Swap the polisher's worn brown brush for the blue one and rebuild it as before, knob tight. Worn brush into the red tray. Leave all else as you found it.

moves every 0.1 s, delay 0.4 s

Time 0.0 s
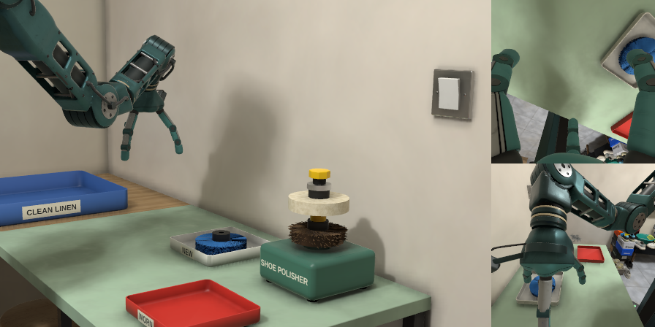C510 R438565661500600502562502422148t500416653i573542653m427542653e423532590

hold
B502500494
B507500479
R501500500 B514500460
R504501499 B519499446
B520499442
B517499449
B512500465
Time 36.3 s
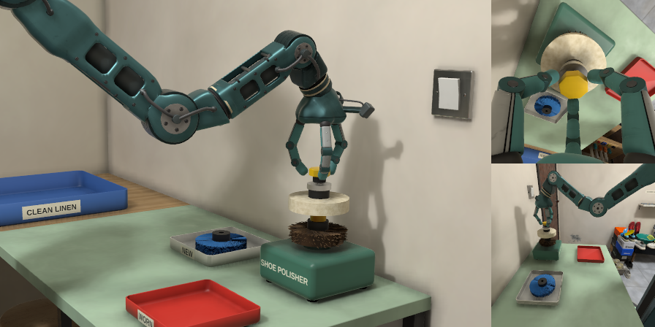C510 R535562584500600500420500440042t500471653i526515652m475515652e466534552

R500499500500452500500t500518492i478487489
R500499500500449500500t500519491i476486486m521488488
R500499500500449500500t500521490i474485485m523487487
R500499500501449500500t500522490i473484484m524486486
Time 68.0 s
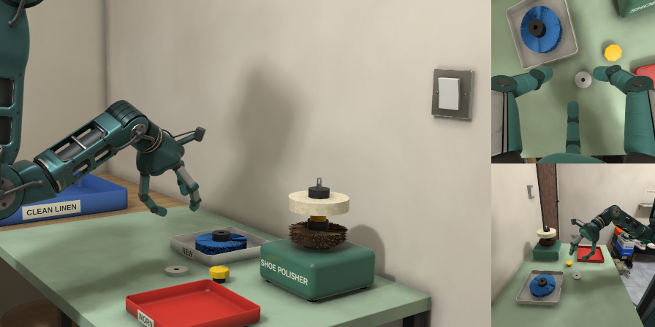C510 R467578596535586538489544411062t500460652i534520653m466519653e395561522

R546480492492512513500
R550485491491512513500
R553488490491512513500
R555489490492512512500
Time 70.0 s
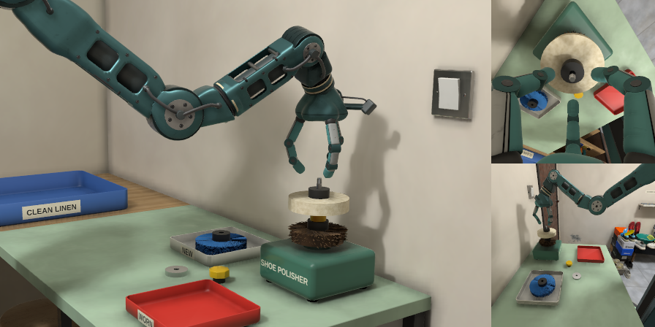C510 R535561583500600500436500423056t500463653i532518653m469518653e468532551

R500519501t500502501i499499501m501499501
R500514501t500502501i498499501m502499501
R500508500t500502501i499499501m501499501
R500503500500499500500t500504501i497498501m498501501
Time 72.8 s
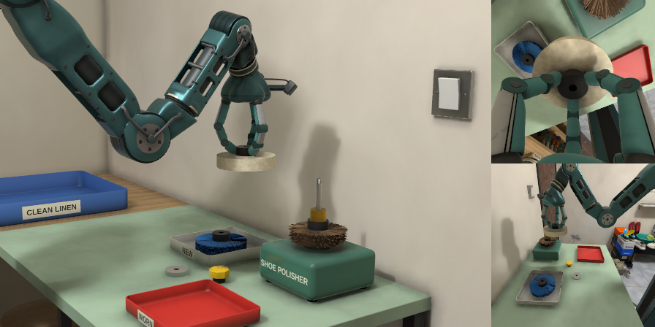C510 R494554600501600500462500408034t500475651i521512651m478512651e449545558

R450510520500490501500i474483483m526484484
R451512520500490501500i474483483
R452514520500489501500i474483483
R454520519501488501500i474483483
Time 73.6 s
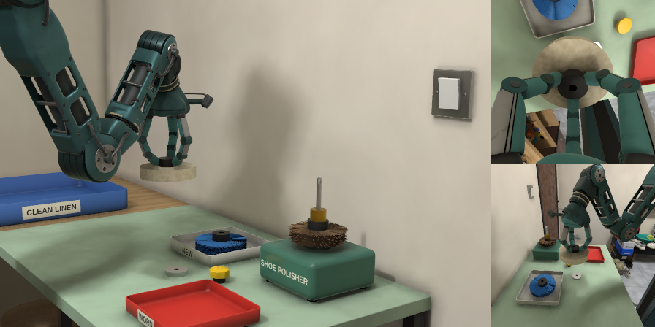C510 R453565616500600500491500400034t500475651i521512651m478512651e426554560

R491551503i474482483
R497553501i474482483m526484484
R500553500i474482483m526484484
R500546500i474482483m526484484
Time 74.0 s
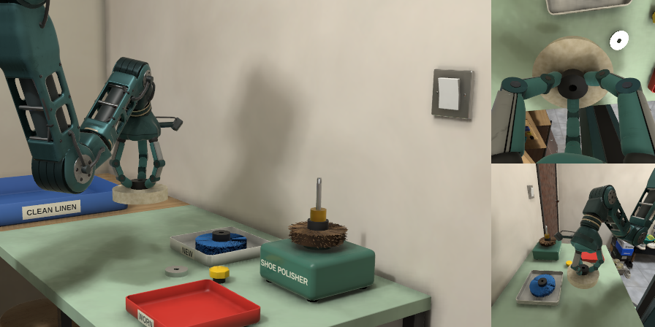C510 R440581621500600499499499400034t500475651i521512651m478512651e416558552

R501537500i474482483m526484484
R500526500i474482483m526484484
R501517500t500517493i480486489m521488489
R500508500t500506498i493495497m507496497
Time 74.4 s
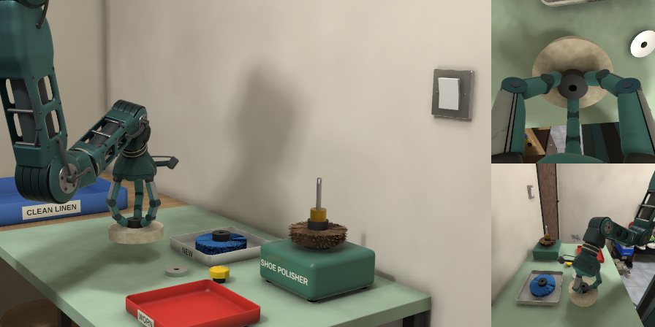C510 R439603621500600499499499400034t500475651i521512651m478512651e413560545

Rt500499500i501500500m499500500
R500501499500499500500t500499500
Rt500498500i501501500m499501500
Rt500498500i501501500m498501500
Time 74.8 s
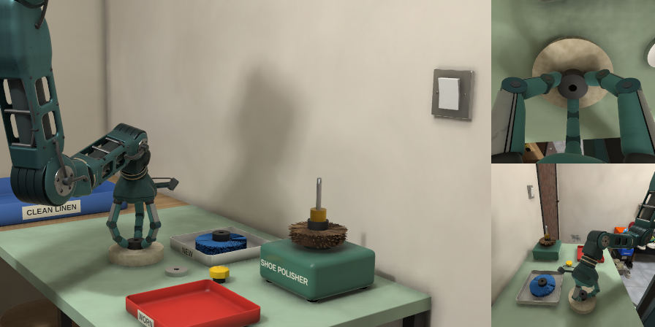C510 R439611621500600500499500400034t500474651i522513651m478513651e412560544

R500500500t500494500i505503500m495503500
Rt500491500i508504500m493504500
Rt500491501i507504501m494504501
Rt500496501
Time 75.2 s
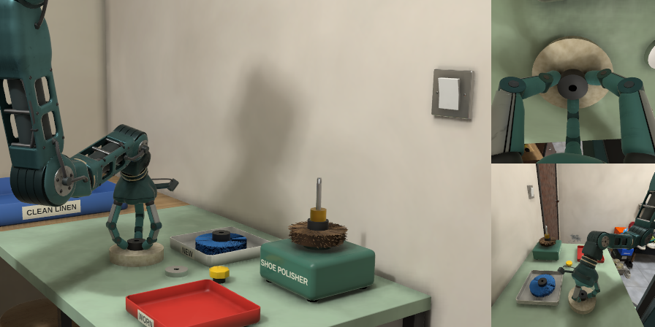C510 R439611621500600500500500400039t500471652i524514652m476514651e412560543

R500494500502500499500
R500487499505500498500t500501500m498501500
R500476499510500497500
R499466498514500495500
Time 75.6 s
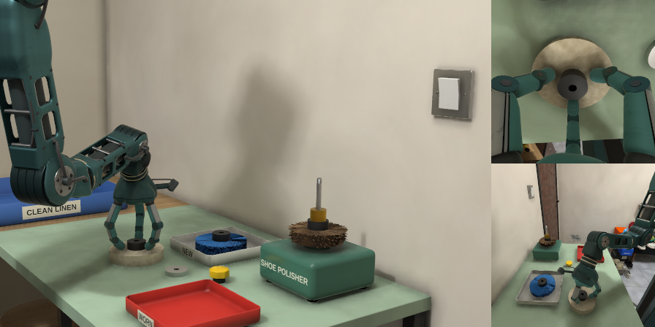C510 R439611621500600500500500400056t500462652i531518652m470518652e412560543

R500459497516500494500
R500457497517500493500
R502458497517500493500
R505462496517500493500
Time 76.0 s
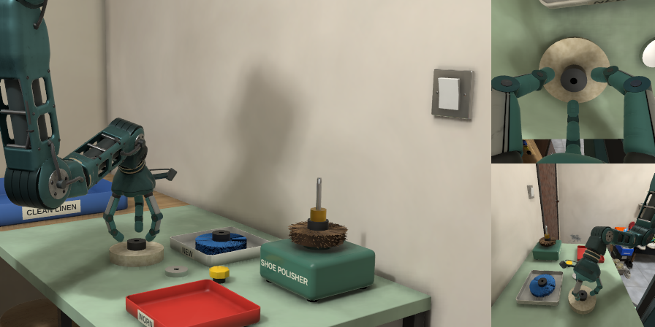C510 R439602621504599513500513401057t500463652i531518652m468518652e410561537

R509465495518500494500
R512468494518501494500t500501500i499499500
R518469492514502495500t500505500i496498500m504498500
R524469489508505498500
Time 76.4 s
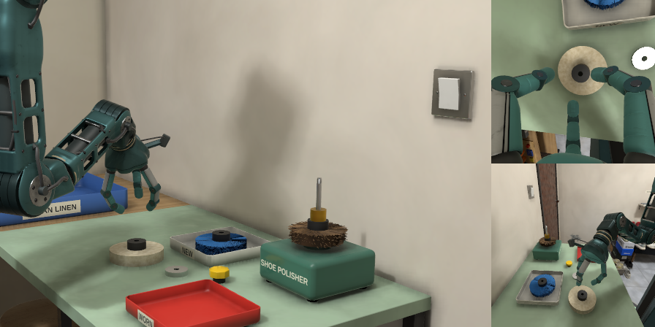C510 R440584620514592537503537407057t500463652i531518652m468519652e405562528

R534471487500508502500
R542475485494511506500t500503499i495497499m504498499
R549481482491512508500t500501500i499500500m500500501
R551487480490512508500m500500501
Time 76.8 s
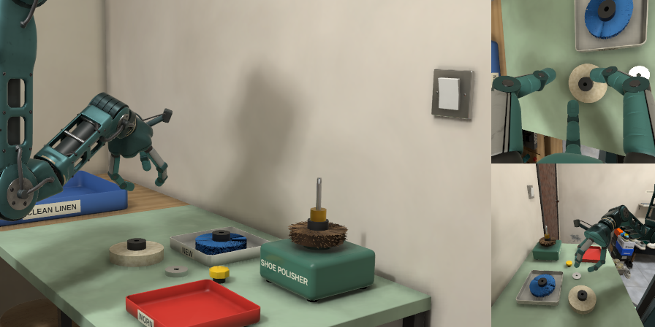C510 R447570617520582554502555416051t500467652i529517652m470517652e401561523

R552491479491511507500m500500501
R552493479491510506500
R552493479492510507500
R552493480492511507500
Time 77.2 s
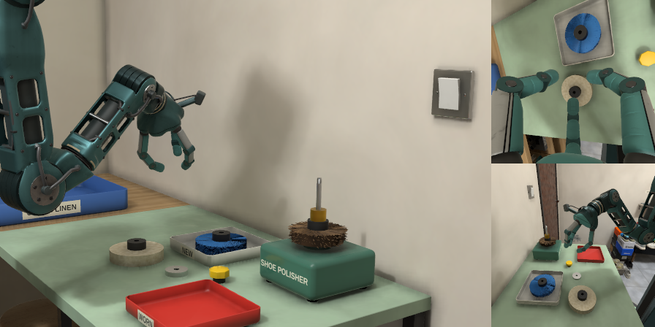C510 R467562610520589542484545412047t500469652i526515652m472516653e414561537

R553493480491511506500
R552493480491510506500
R552493480492510506500
R552494480492510506500
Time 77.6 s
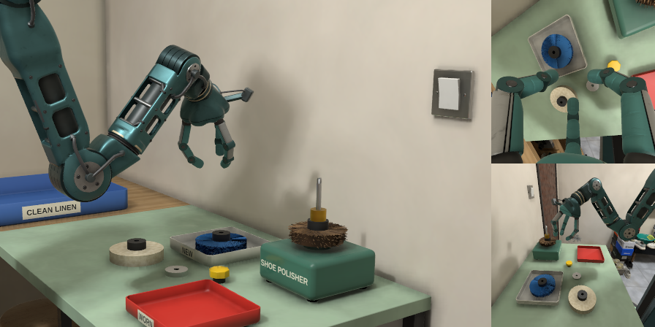C510 R488559602515595528467532411047t500469652i527516652m472516653e433556545

R552494479492511506500
R552493479492511506500
R550497481492510506500
R546502483492509506500
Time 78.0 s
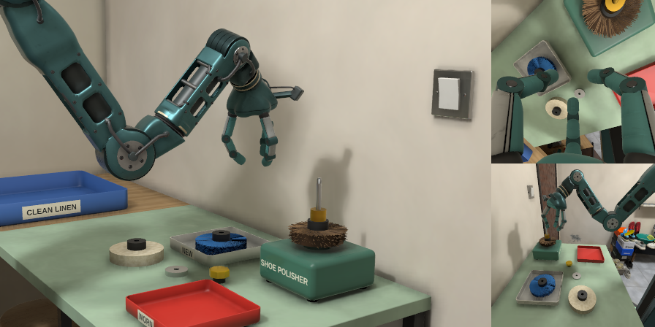C510 R510557593509598514452517414047t500469652i527516652m472516653e451546550

R532510487495507504500
R516515493
R505514498
hold
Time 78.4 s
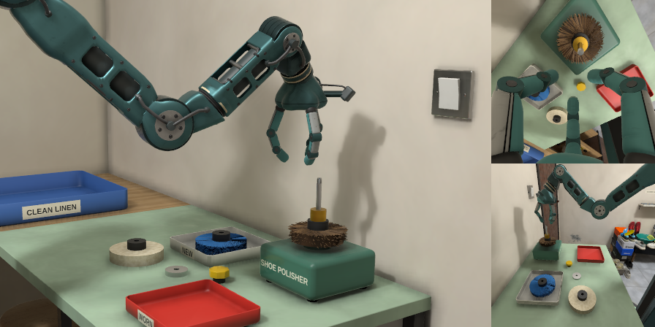C510 R531556585501600502439502421047t500469652i527516652m472516653e467533551

hold
hold
hold
hold
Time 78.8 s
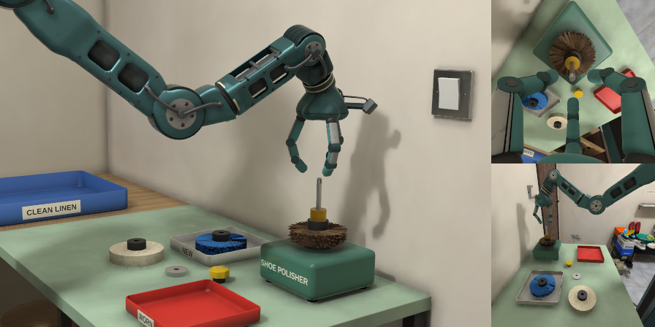C510 R535560583499600500436500423047t500469652i527516652m472516653e468531551

R500508500i499500500m502499499
R500517500t500505499i494496498m507496498
R499527500499500500500t500502500i498499500m502499500
R500532500t500506499i493496498m507496498
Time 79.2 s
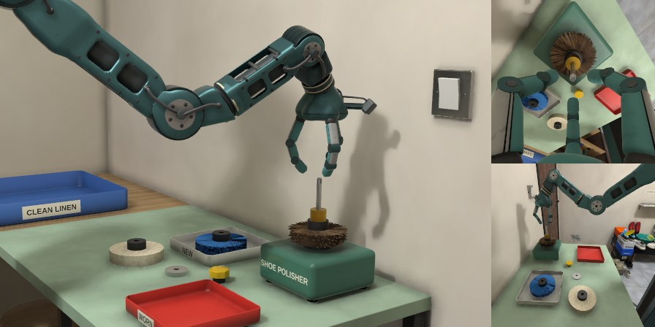C510 R535560584500600500436500423047t500469652i527516652m472516653e468532551

R500535500t500499501i502501501m498501501
R500534500t500501501i500500501m501500501
R500527500t500504500i498499501m502499501
R500520500t500505500
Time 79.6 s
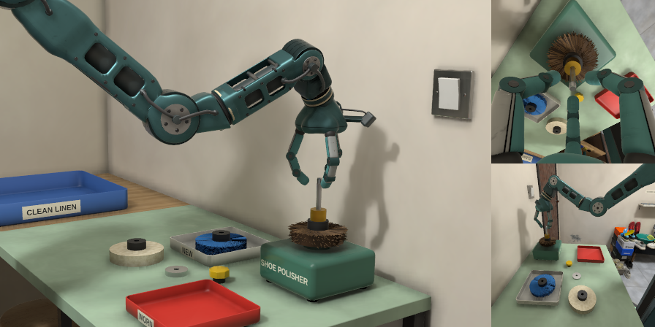C510 R535570584500600499436499423038t500472652i523513652m477513652e465534550

R500511500t500505500i496498500m505497500
R500504500500499500500t500504500i496498500m504498500
Rt500504498i495497498m505497498
Rt500511495i486492493m513492493
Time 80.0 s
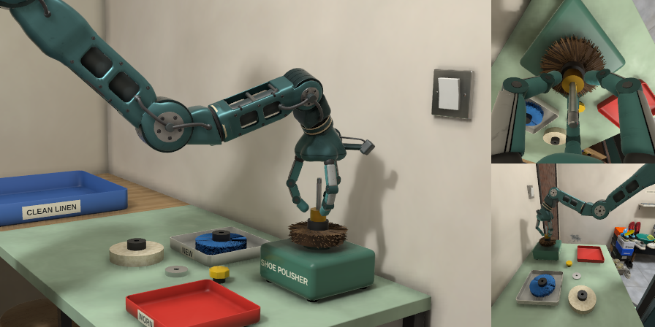C510 R535582584500600499436499423032t500476652i521512652m479512652e463537549

Rt500516492i480489488m520489488
Rt500515493i481489489m519489489
R500497500t500516493i480488489m520489489
R500490500t500517492i479488488m521488488
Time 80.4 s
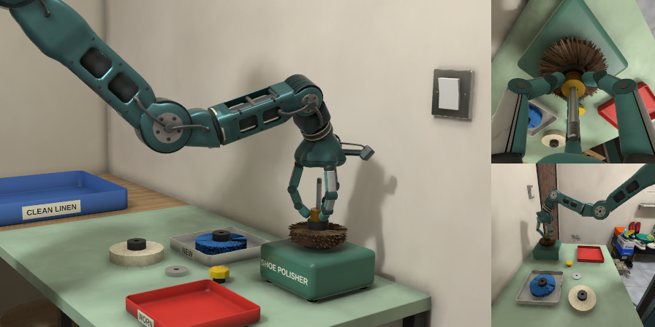C510 R535583584500600499437499422026t500479652i519511652m482511652e463537549

R500481500i478487487m522487487
R500470500t500518491
R500463500t500519490i476486485m523486485
R500460500t500521489i474485483m526485483
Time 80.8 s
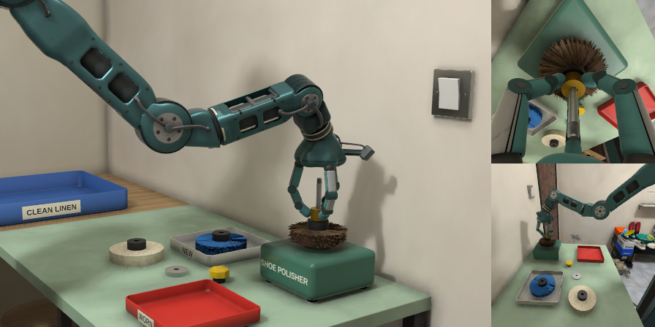C510 R535582584500600499437499422025t500480652i518511651m482510651e463537549

R500461499
R499462496i473484483
R497466490500501500500
R494481475500504500500
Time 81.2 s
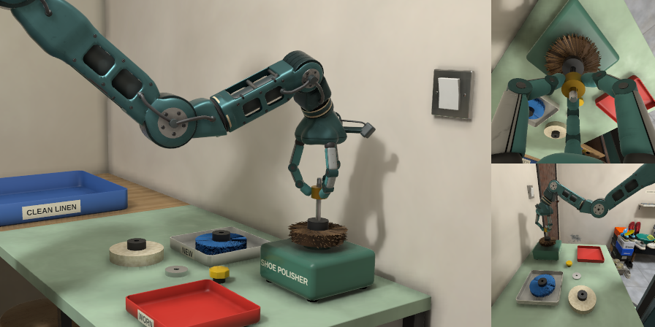C510 R535568584500600500437500422024t500480651i518510651m483510651e466534550

R490498461500508500500
R487510451500510501500
R487514449500510501500
R487518450500510500500
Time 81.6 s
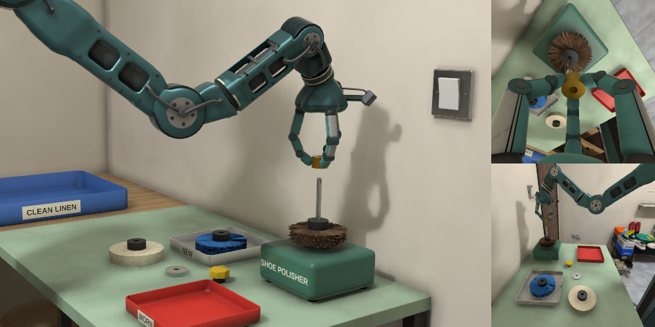C510 R535555579501600500435500424024t500480651i518510651m483510651e469531549

R488523453500510500500
R489531459500509500500
R491539465500508500500
R493546474
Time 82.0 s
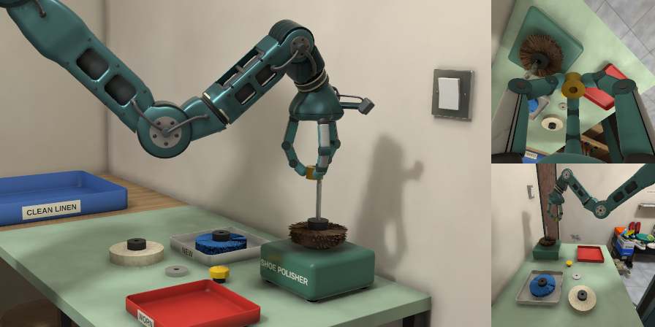C510 R530560558500600500425500434024t500480651i518510651m483510651e462540538

R496550482
R498553491499500500500
R499554496
R499554499
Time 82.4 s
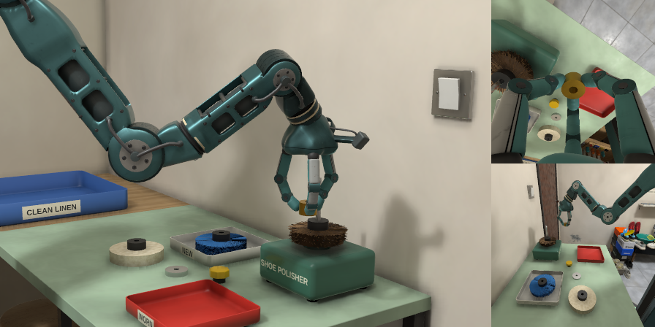C510 R526576543500600501418501443024t500480651i518510651m483510651e453548531

R499552500
R500546500
R500537501
R500526501
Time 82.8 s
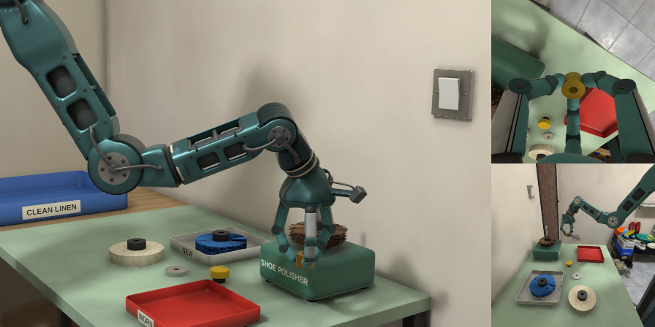C510 R526599541500600500418500443024t500480651i518510651m483510651e446552530

R500517501t500516493i480488489m520489489
R500508500t500505498i493496497m507496497
R500502500500499500500t500499500i501500500m499500500
Rt500499500
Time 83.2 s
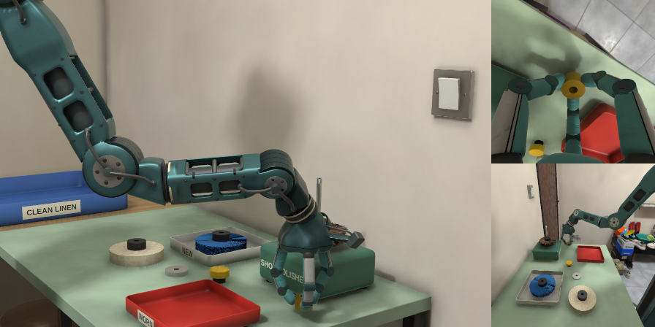C510 R526615541500600500418500443024t500480651i518510651m483510651e445552530

Rt500499500i501501500m499501500
Rt500498500i501501500m498501500
Rt500494500i505503500m495503500
Rt500491500i507504500m493504500
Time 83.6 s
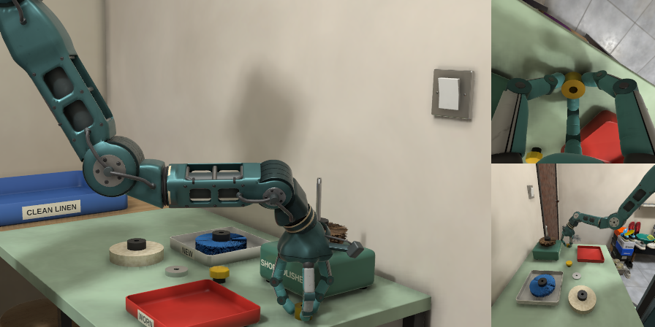C510 R526617541500600500419500442028t500478652i520511652m481511652e446552530

Rt500493500
hold
R500496500500500499500
R500488500500500496500m499501501
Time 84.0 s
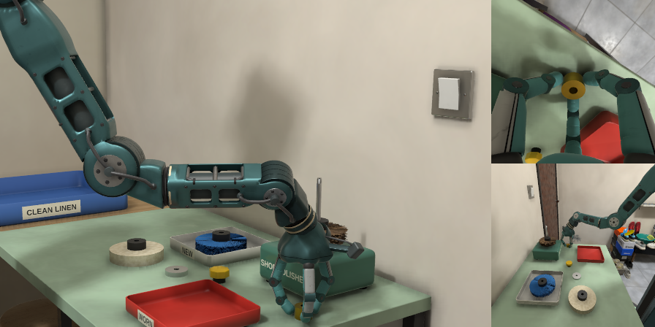C510 R526617541500600500419500442038t500472652i524514652m477513652e446552530

R499477500501500493500
R499465500501500490500
R498456500501500488500
R498451500501500486500
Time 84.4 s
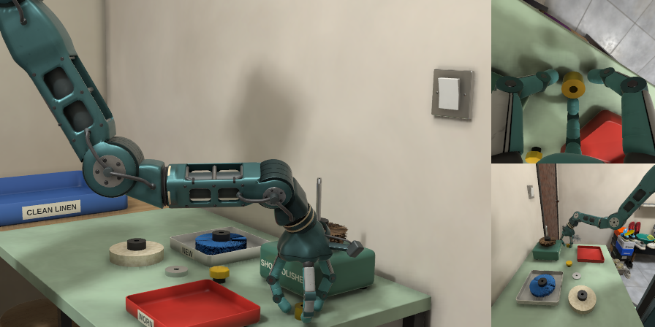C510 R526615541502600500419502442046t500468652i527516652m473515652e444553530

R499449501501500485500
R500449503501500484500
R501450507501500483500
R501454512501500483500
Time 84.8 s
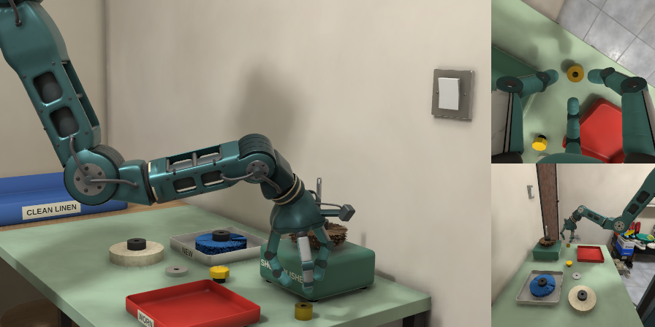C510 R526598541519598502420517442047t500468652i527516652m473516653e436557530

R503459517501499488500t500495501i505503501m496503500
R505463521499496498500
R509468526498494508500t500496500i504502500
R511473531497493514500
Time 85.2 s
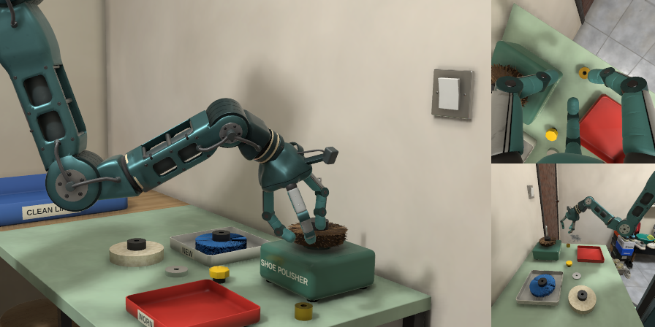C510 R526577544542591504427536443047t500468652i527516652m473516653e429559530

R512478536497492516500
R512482541497492516500
R512485543497492515500
R512487544497492515500
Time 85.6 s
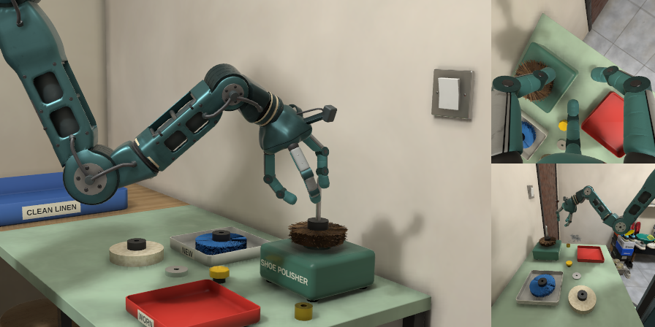C510 R529563554536593504429531437056t500464652i532518652m469518653e442554534

R511490542497493515500
R510498536498494513500
R507506526499495509500
R504513514
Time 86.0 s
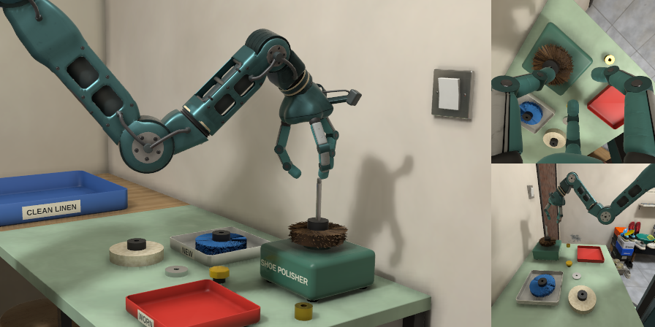C510 R533557572514599502432511427057t500463652i532518652m468518653e461540544

R501513506500499501500
hold
hold
hold
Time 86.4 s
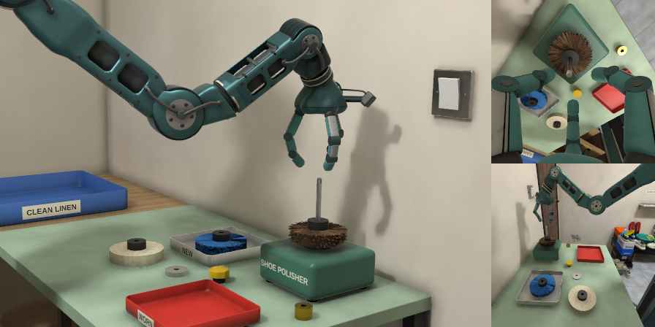C510 R535559583500600500437500423057t500463652i532518652m468518653e468531551

hold
hold
R501500499
hold
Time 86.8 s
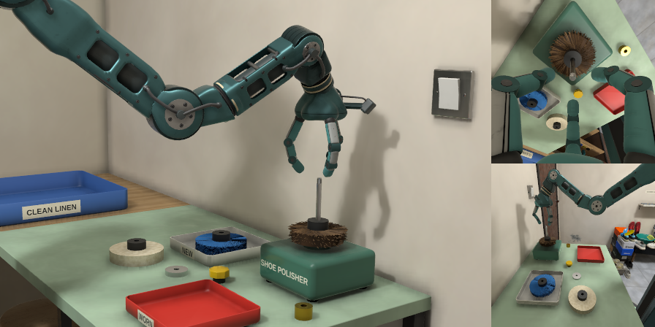C510 R535560584500600500437500423057t500463652i532518652m468518653e468532551

hold
hold
R500507501m502499499
R500515501t500506499i493496498m509495497
R499524500t500502500i499499500m502499500
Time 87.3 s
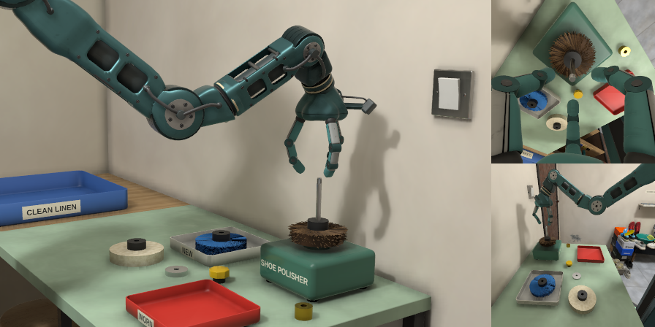C510 R536560583500600500437500423057t500463652i532518652m468518653e468531551

R500529500t500505499i494497499m506497499
R500532500t500499501i501501501m497502501
R500532500
R499532500
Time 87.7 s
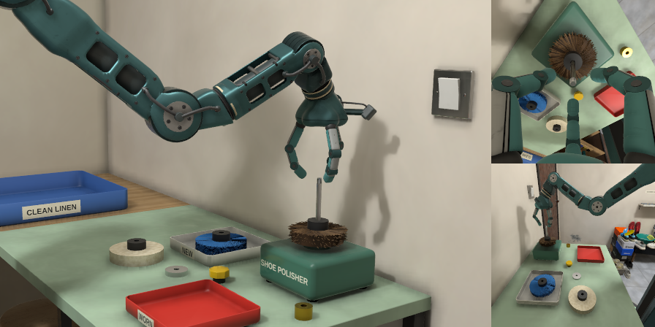C510 R536566584500600500437500423048t500467652i528516651m473515651e467533550

R500530500t500502500i498499500m502499500
R500524500t500505500i496498500m504498500
R500517500t500505500
R500509500t500505500i496498500m503498500
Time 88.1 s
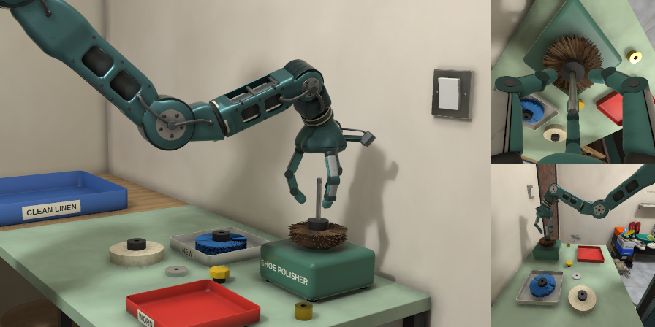C510 R536579584500600500437500423051t500466653i529517652m471517652e464537549

Rt500505500i496498500m504498500
R500500500
Rt500505498i495497498m506497498
Rt500512495i486492494m514492494
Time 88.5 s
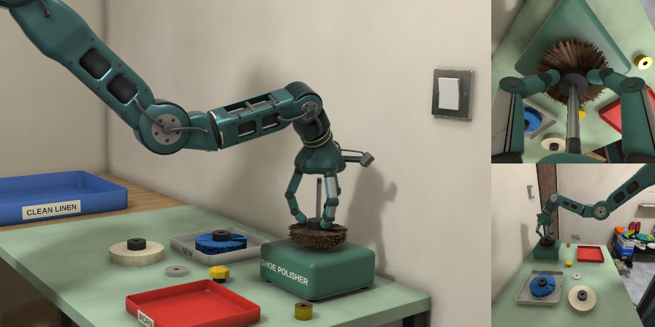C510 R535587584500600500437500423041t500471653i525515652m475515652e462538549

Rt500516493i480489490m520489490
R500498500t500514494i482490491m518490491
R500490500i483490492m517490492
R500481500i484491492m516491492
R500471500t500513495m516491493
R500464500t500513494i483490492m517490492
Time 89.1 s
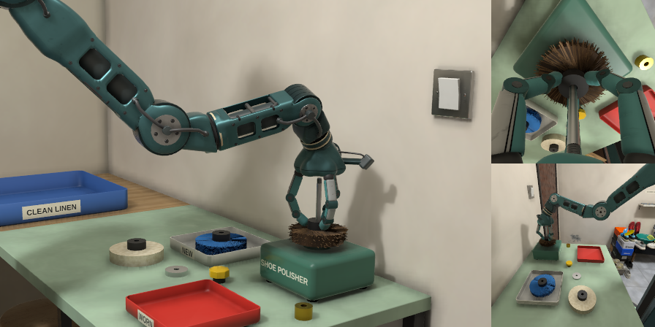C510 R535587584500600500437500423035t500475652i522513652m478513652e462538549

R500460500t500515493i481489490m519489490
R500461500t500517492i479488489m521488489
R500461500
R500461500t500518492i478487488m522487488
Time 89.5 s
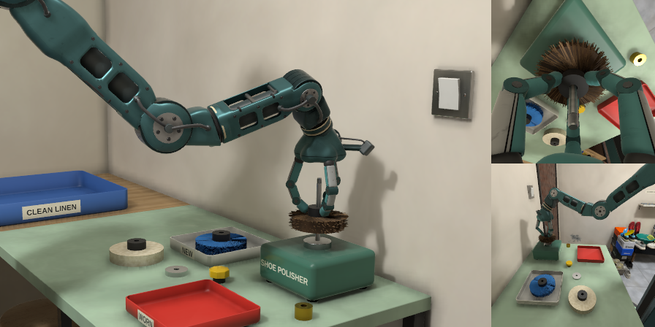C510 R535576584500600500437500423035t500475652i522513652m478513652e464536550

R499461500
R497463498
R487473491
R474486482500502500500
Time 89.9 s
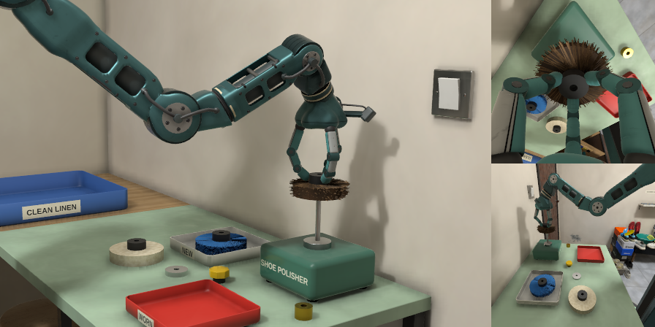C510 R536560584500600500437500423034t500475652i522513651m478513651e468531551

R463500474500503501500
R458508471500504501500
R456514469500504501500
R456515469500504501500
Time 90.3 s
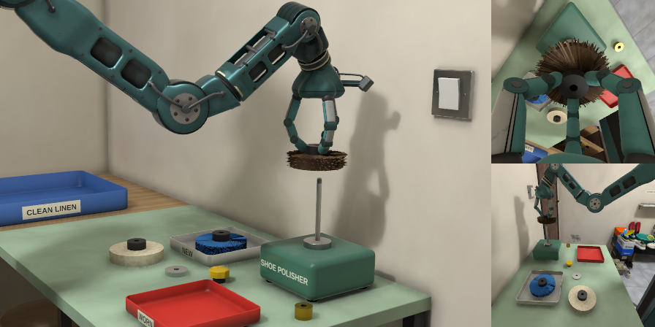C510 R530549580501600500436500423034t500475652i522513651m478513651e469531550

R456515470499503501500
R456515470499503501500
R456516470500504501500
R456518470500504501500
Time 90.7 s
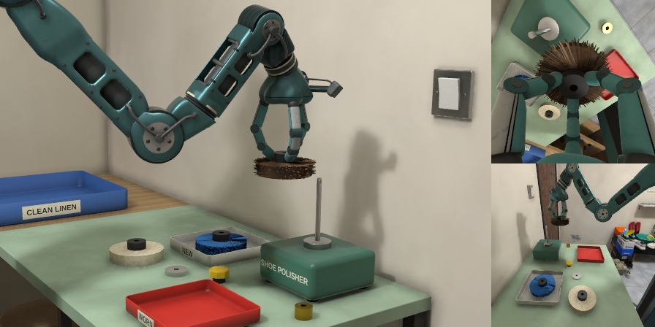C510 R513553567501600500432501427034t500475652i522513651m478513651e457544543

R458523472500504501500
R462528474500504501500
R467535477499502500500
R472541480499498500500
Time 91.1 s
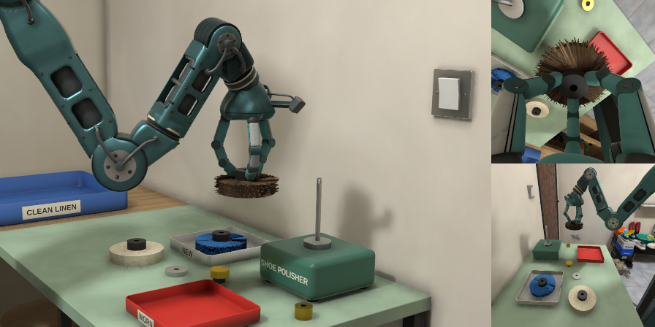C510 R495560555500600500428501431034t500475652i522513651m478513651e442554536

R478547485499495501500
R484549489500493501500
R491550494500492500500
R496547497500493500500
